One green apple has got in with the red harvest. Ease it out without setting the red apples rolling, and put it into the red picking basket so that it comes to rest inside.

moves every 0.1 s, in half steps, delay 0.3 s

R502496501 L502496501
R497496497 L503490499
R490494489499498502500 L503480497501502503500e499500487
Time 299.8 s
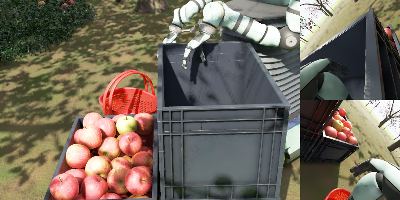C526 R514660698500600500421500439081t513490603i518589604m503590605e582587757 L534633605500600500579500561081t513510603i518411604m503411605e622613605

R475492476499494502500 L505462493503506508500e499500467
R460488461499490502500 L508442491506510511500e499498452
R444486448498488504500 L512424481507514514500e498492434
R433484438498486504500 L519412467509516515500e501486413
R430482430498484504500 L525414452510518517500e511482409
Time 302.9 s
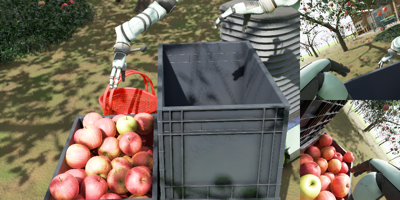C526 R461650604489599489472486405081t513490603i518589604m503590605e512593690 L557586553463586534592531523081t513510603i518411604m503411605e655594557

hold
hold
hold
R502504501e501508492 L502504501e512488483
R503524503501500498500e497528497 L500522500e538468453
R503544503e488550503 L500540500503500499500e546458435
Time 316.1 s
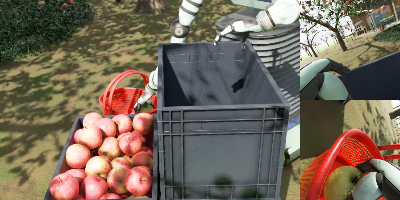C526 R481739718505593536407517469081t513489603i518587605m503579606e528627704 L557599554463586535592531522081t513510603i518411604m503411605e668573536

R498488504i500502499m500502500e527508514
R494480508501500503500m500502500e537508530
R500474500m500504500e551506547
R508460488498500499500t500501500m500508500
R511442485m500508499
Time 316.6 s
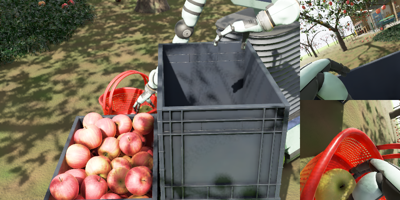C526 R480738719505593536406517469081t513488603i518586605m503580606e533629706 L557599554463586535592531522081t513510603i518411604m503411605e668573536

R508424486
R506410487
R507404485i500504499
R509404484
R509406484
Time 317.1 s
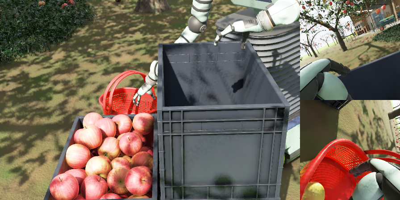C526 R482723716505593536406517469081t513489603i518585606m503589605e550628723 L557599554463586535592531522081t513510603i518411604m503411605e668574536

R508408486
R506418487
R504430491
R502450496
R500470500t499500500
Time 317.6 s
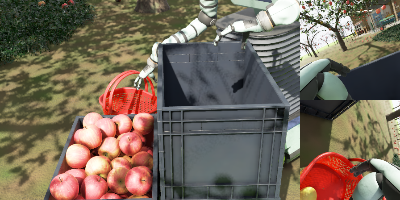C526 R485698711505593535407517469081t513489603i518588605m503590605e564623734 L557599554463586535592531522081t513510603i518411604m503411605e668574536

R498484499
hold
hold
hold
hold
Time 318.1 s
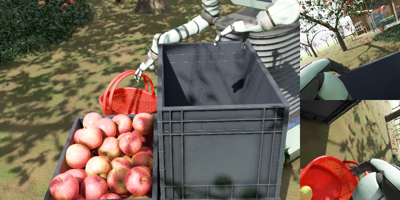C526 R486689710505593536406517469081t513489603i518588604m503590605e568622735 L557599554463586535592531522081t513510603i518411604m503411605e668574536

hold
hold
R500498500
hold
hold
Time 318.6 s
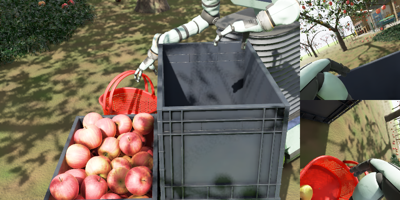C526 R486689710505593536406517469081t512489603i518588604m503590605e568622735 L557599554463586535592531522081t513510603i518411604m503411605e668574536

hold
hold
hold
hold
hold
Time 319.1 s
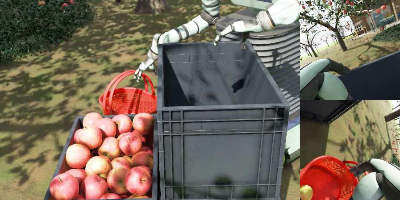C526 R486689710505593536406517469081t512489603i518588604m503590605e568622735 L557599554463586535592531522081t513510603i518411604m503411605e668574536

hold
hold
hold
hold
hold
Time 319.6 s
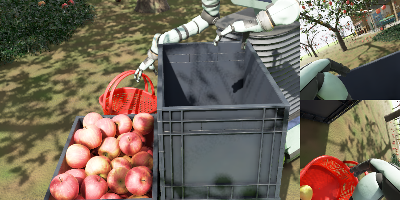C526 R486689710505593536406517469081t512489603i518588604m503590605e568622735 L557599554463586535592531522081t513510603i518411604m503411605e668574536

hold
hold
hold
hold
hold
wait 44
done
